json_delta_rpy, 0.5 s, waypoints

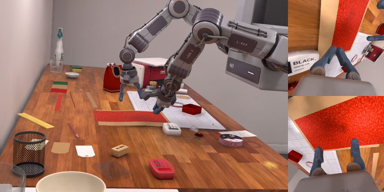R 426 -256 85, -18 0 -98, 98 1 -18, 72. L 340 -141 68, 12 -60 -79, -3 -80 61, 0. Base. Camera 681 1204 439, -20 -95 -23, -98 18 10

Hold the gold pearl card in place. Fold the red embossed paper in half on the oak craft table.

{"right": {"position": {"x": 1.7, "y": 4.9, "z": -57.1}, "rotation": {"roll": 0.0, "pitch": -0.4, "yaw": -0.1}}, "left": {"position": {"x": 1.6, "y": -14.3, "z": -38.7}, "rotation": {"roll": 0.1, "pitch": -0.1, "yaw": 0.2}}, "base": {"forward": 0.0, "left": -0.2, "turn_left": 0.0}}
